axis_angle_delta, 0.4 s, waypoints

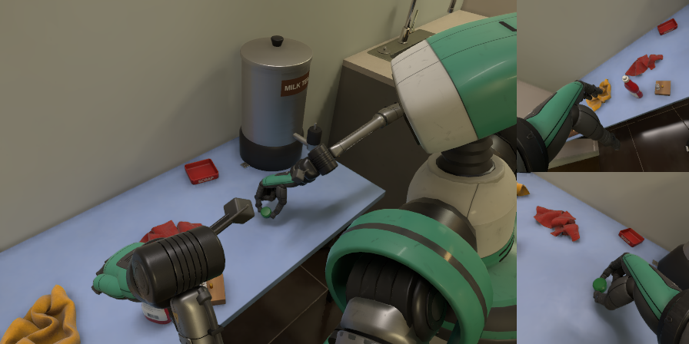R 486 -49 42, -4 35 -93, 99 14 2, 15, tips 15 26 124, 15 66 125, 6 45 63, -10 43 56, -22 42 51. L 339 405 328, 0 0 -100, -100 0 0, 96, tips 15 12 123, 21 -106 124, 4 -106 125, -13 -107 122, -28 -104 102. Base. Camera 60 533 801, 47 -60 -65, -77 -64 3

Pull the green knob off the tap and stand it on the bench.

right position: -0.2 -0.5 -0.1; rotation: 0.99 0.15 -0.02 16.7; gripper: 0.0; thumb: 0.1 1.1 -0.2; index: 0.2 -1.0 -0.3; middle: 0.0 0.0 0.0; ring: 0.0 0.0 0.0; little: 0.0 0.0 0.1
left position: 0.0 0.0 0.0
base: 0.0 0.0 0.0
